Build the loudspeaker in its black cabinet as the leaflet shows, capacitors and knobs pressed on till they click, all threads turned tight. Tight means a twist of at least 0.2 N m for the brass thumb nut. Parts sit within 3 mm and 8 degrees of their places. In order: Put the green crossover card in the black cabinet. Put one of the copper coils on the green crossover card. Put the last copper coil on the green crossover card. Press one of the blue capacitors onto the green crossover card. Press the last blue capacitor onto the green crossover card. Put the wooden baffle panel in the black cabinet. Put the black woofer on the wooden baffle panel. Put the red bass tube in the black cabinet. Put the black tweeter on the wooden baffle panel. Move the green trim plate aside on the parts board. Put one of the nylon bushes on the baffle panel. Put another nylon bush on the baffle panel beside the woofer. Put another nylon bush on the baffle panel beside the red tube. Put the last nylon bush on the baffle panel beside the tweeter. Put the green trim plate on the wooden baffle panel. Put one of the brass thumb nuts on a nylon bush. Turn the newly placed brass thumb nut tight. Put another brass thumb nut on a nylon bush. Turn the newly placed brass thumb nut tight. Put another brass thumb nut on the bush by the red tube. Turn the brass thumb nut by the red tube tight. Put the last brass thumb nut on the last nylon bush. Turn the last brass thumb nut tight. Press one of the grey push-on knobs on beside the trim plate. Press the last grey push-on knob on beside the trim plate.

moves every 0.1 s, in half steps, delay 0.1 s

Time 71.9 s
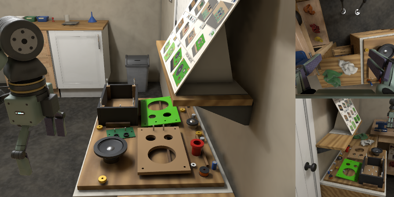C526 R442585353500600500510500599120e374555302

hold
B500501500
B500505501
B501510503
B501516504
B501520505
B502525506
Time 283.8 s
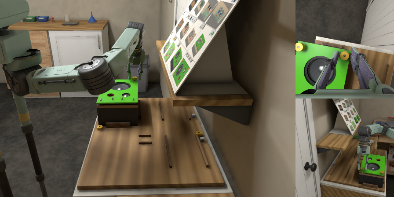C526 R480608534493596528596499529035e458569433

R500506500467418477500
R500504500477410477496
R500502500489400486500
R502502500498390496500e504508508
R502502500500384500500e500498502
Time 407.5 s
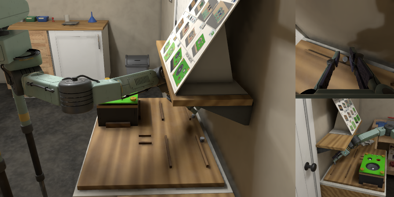C526 R549630492567569527538499408028e445578411

hold
R500508498496500510500
R500516496493500520500
R502522498491500526500
R502526500491500526500
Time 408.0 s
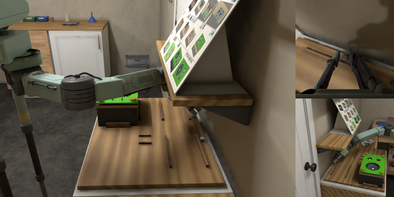C526 R549632492560576525539499408028e446577414

R502524502493500518500
R502518500494500510500
R500510500
hold
hold
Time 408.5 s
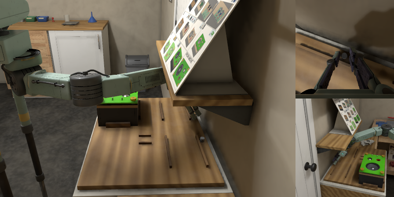C526 R549637492551584521539499408028e451576419

R500500500500500500472
hold
hold
hold
hold
hold
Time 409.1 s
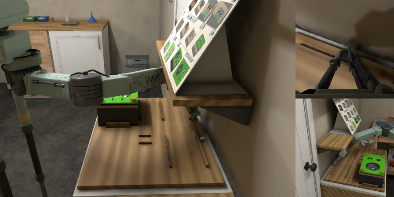C526 R549637492551584521539499408018e451576419

R500496500
R494486498504500490500
R484474497505498480500
R458464494503492474500
R432458495499486474500
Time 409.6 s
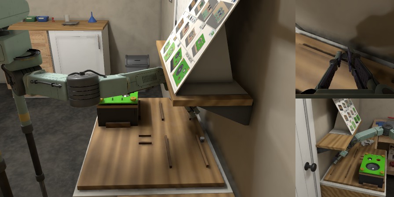C526 R548634492556580522539498408017e448576416

R414452493495480480500e432462443
R406448492492474490500
R400450490488470500500
R397460488486468507500
R395462488486468509500
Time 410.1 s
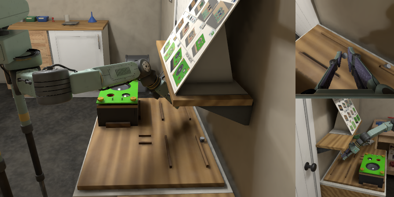C526 R525621490562572530555487417017e430566402

R395460488488468512500
R398454490491466516500
R402450492495466518500
R404448490497468518500
R401450488499468516500
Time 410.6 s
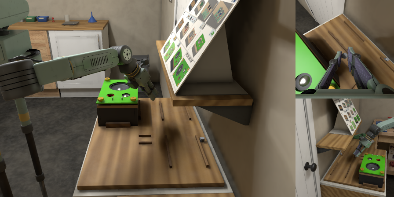C526 R496608486543581539579488440017e410560393

R397458486501468514500
R397470484501468514500
R397482482502470512500
R401490482504472510500
R427504485504480508500
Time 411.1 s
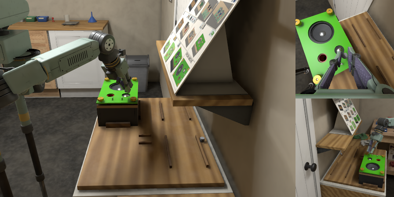C526 R472600483525585547592495460017e398566387

R460514492504488506500
R482514497
hold
R500500500500498500500
hold
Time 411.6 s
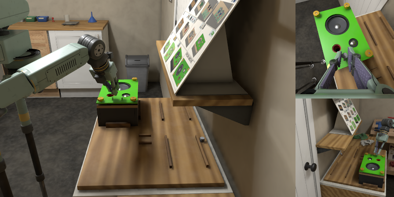C526 R461602480517584552595500470017e391573384

hold
hold
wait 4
R496502490
R493506482500500502500
R495508484
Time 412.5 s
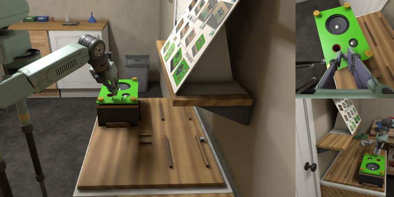C526 R461603479517584552595500470017e390575384

R500508492
R500508498
R500506498
R500506500
R500506500
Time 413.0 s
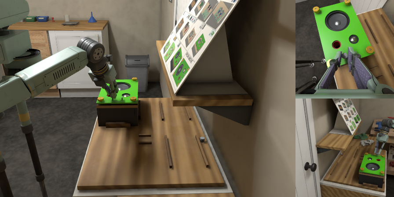C526 R460604477516584552595500470017e389576383

R500508500
R500508500
hold
hold
hold
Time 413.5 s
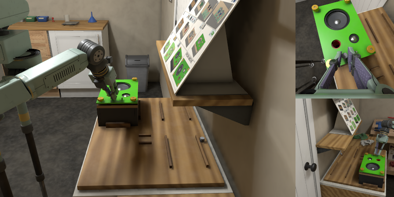C526 R460606477516584552595500470017e389577383

R500504500
R500508500
R500510498
R500510498
R500512500
R500514500
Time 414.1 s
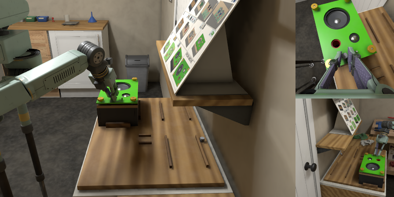C526 R460607477516584552595500470017e389578383

R500518500
hold
R500510500
R500504500
R500498500
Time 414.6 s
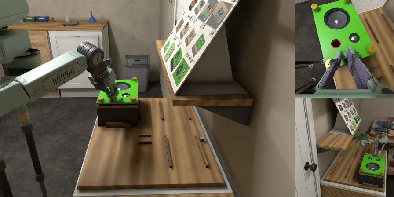C526 R460607477517583553595500470017e388578383

R500494498
hold
hold
R500496498
R500498498500500500510
R500500498500500500508
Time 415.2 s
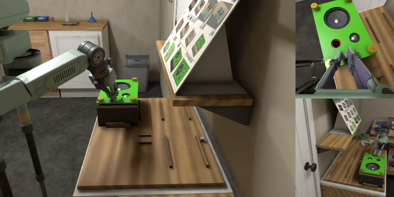C526 R460607477516584552596500470017e389577383

hold
hold
R502496500
R508478498502502498500
R520462493504502496500
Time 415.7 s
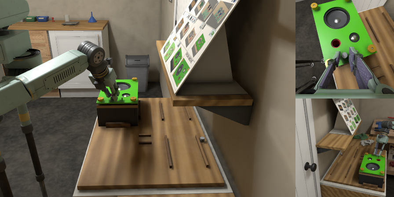C526 R461607477516584552595500470025e389577383

R551472482504502494500
R585494471506504494489
R603512464508506492500
R603520462508506490500
R599524462507506486500
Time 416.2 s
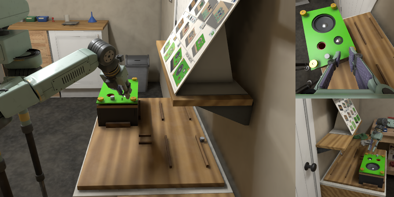C526 R476603472522581555594497467022e395579384

R600528460509506486500
R600534460511508484500
R599536462511508484500
R599538462511508484500
R597538462513508483500
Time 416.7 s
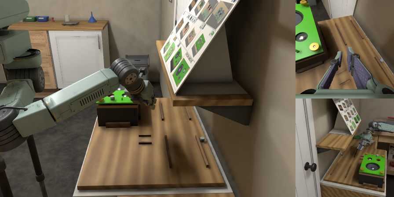C526 R505611461535571561591488461014e406594386

R599540464513508485500
R599538466514508489500
R601538468512508498500
R603538470508508504500
R601534476502506512500
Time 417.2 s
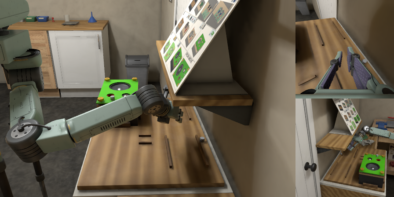C526 R528620452543561567588487455014e416604391

R599528480497504518500
R577524485491502520500
R552520492489500518500
R524514497
R508508500496502502500
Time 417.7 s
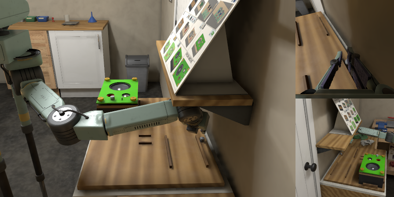C526 R549628447534568564589499454014e439598405

R502506498
hold
hold
hold
hold
R492508504494500504500
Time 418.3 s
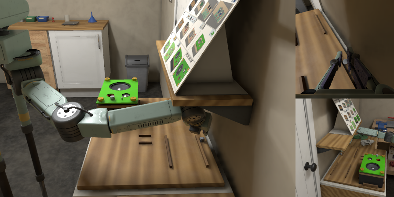C526 R551629447534570563588499453014e440598406

R488514508490500506500
R490516508490500506500
R498514502492500506500
R500510502
R500506502
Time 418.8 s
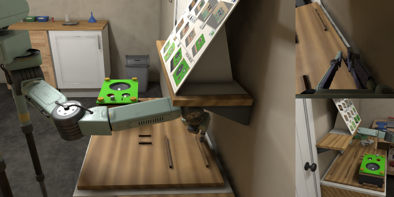C526 R549632448531575558588500453014e440596406

R500504504
R500504508
R503504514
R503504518
R503504522
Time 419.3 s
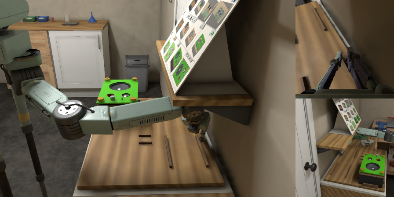C526 R549633450531576558588500453014e441596407

R501504526
R503504528
R503504528
R503504528
R503506528
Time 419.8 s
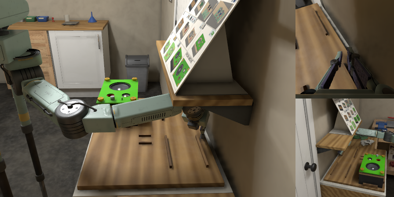C526 R550632456531576558588500453014e442596408

R503504526
R503500526
R503498518
R502496508
R502484498504500496500
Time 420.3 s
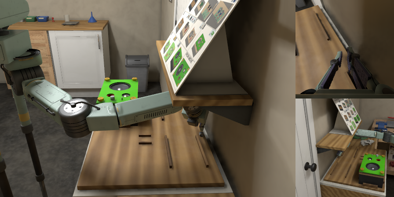C526 R550633463530576558588500453014e444596410

R502472490508500492500
R503478480510500490500
R505492476508500490514
R505502484
R504504494502500498500
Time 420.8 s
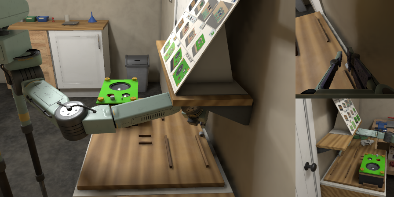C526 R551629459535570562588497453016e441598407

R500504500
R500504500
hold
hold
hold
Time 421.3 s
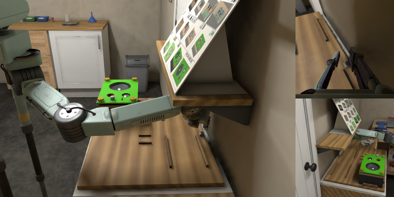C526 R552630459536569562588497453028e441599407

R498494500492516498500
R498488498486534497500
R498488494492552502500
R500494490500566508500
R500498488508570510500e475430481
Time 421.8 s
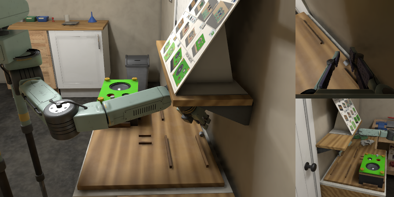C526 R551628458550573546572494431028e436593402

R500496490512572508497e484430491
R500496490514572503500e492436500
R502498490512572500500e500446508
R500502492502558494500
R500506498494544490500
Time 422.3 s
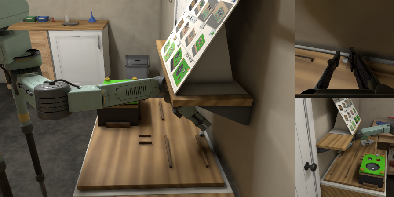C526 R552628455568572514516504401025e432577400

R500506500494524492500
R502506500
R500506498
R500504500
hold
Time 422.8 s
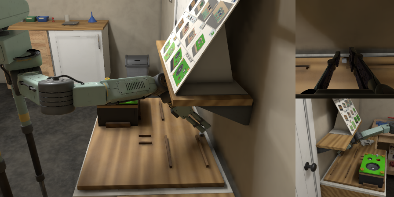C526 R552629455572569501502500400025e434574402

hold
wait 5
R500510502500500510500
R502520502499500522500
R504526502499500526500
R502526502499498524500
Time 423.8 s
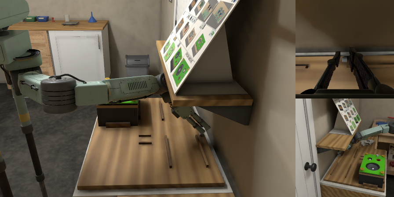C526 R552631455567574501502500400025e436574404

R500522500
R500518500500500506500
R500512500
hold
hold
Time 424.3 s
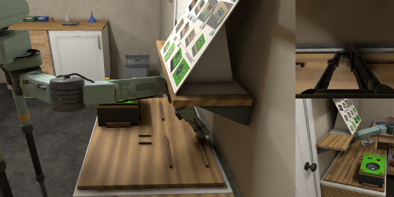C526 R552637455558582501502500400025e440575408

R500500500500500500475
hold
hold
hold
hold
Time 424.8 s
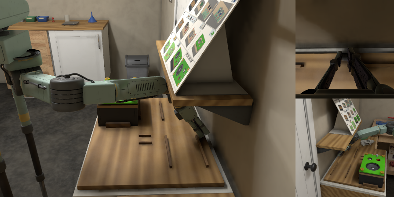C526 R552637455558582501502500400016e440575408

hold
R498498498500500498500
R490486496500500490500
R474474493499500484500
R441474484
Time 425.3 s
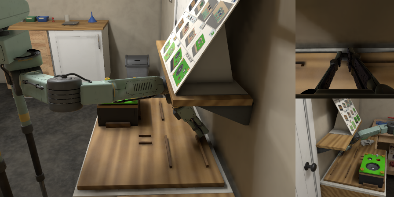C526 R551635455561579501502500400016e439574406

R413480473498500504500
R401488466499500518500
R398494464501500530500
R398496462501500536500e447462480
R398498462500500538500
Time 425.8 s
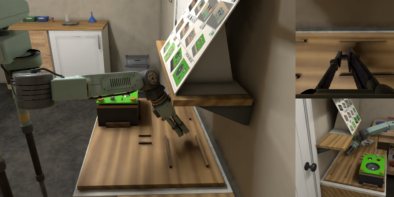C526 R528631447553585501502500400016e423567396

R398500464499500536500
R399504464499500534500
R401506464499500532500
R397508464499498530500
R398512464501500528500
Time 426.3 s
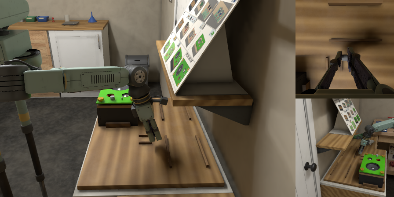C526 R501631438527596500502499400015e409560392

R407516468501500526500e453526478
R431522477501500520500e469540479
R457526486501500514500
R482518493498500508500
hold
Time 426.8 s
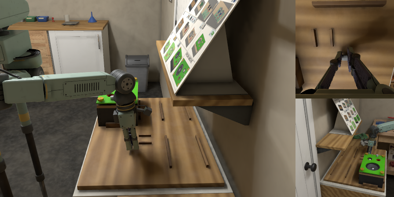C526 R483636431511599500502500400016e398564387

R500502500500500502500
hold
R500500500
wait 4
R500502500
R500504500
R500506500
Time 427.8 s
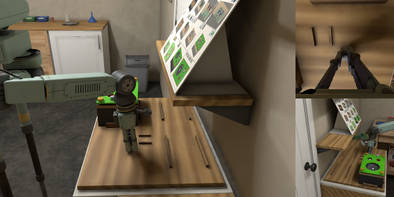C526 R483637431510600500502500400016e399565387

R500506500500500500512
hold
hold
hold
R500496500500498500500
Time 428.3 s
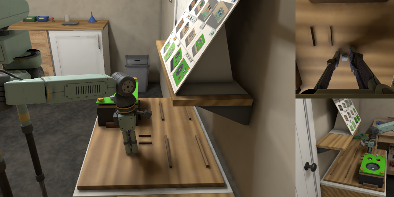C526 R483638431510600500502500400028e399565387

R500482502494490502500
R500466502490478504500
R498470504488458506500
R496482504488440506500
R496490506488430506500
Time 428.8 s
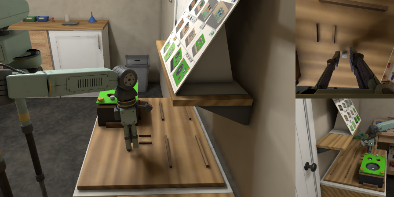C526 R483633432507600496519495402028e401562389

R496490504490428508500
R496490506490426508500
R496490506490426510500
R496492506490428510500
R496492504492428510500
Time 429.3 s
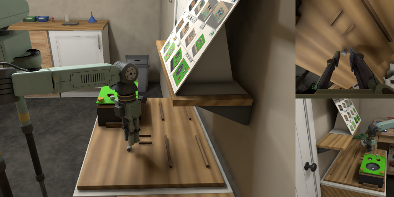C526 R482630433505599490575490435028e403562390

R494494504492428512500
R496496506490430512500
R498502506490442512500
R498506504492456510500
R498508500494476508500
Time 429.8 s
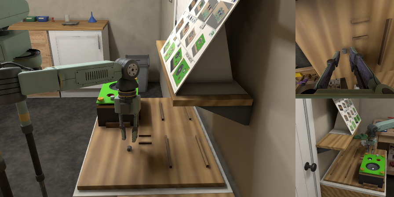C526 R481629435502599485600497491028e407562391

R498506500
R500504500500498500500
R500504500
hold
hold
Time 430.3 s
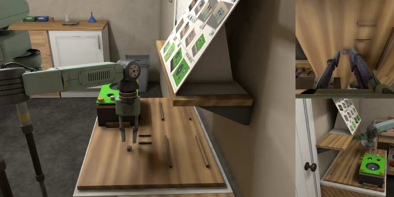C526 R480630435501598483600500502028e408562391

hold
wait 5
R502520500
R502538500500502500500
R500540500
R500526500500500500473
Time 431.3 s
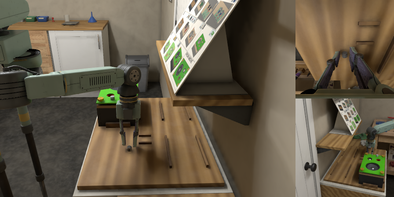C526 R481636435500598483600500501028e409565391

R500514500
hold
hold
hold
hold
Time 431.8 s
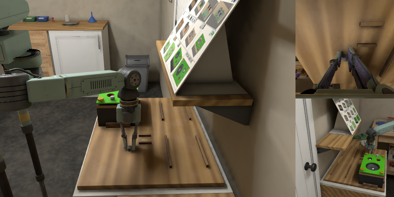C526 R481638435500598483600500502017e410566390

R500498500502500500500
R500492498516500499500
R500484496532500501500
R500480492548500502500
R502478492558500502500
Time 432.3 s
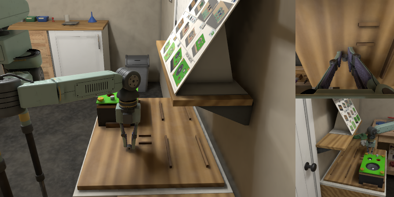C526 R481635434500600503600500502017e402572387

R502486492564500501500
R500492494566500501500
R500500492566500501500
R500502492566500501500
R500508492564500501500
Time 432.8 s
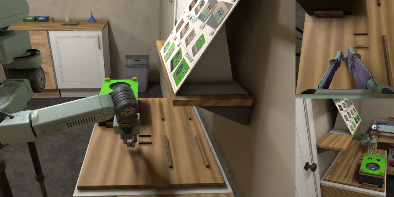C526 R481633432499584554600500502017e394590383

R500512490560500502500
R500514490554500500500
R500512492540500500500
R500510496522500501500
hold
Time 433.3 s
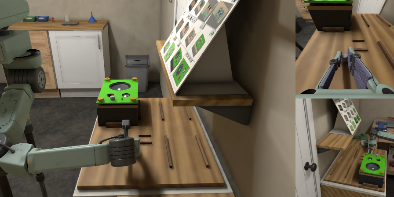C526 R481635429499551586600500502017e392612386

R500504502
hold
hold
hold
R500500500500500500515
hold
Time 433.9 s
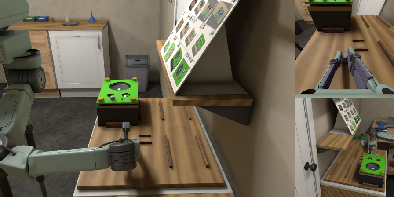C526 R481636430499550587600500502017e392614386

hold
hold
hold
hold
R500498498
R500494496
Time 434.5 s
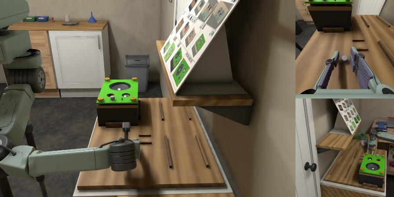C526 R481636430499550587600500502032e392614386

R500490492
R500486488
R501480484
R501476482
R501476486490500500500
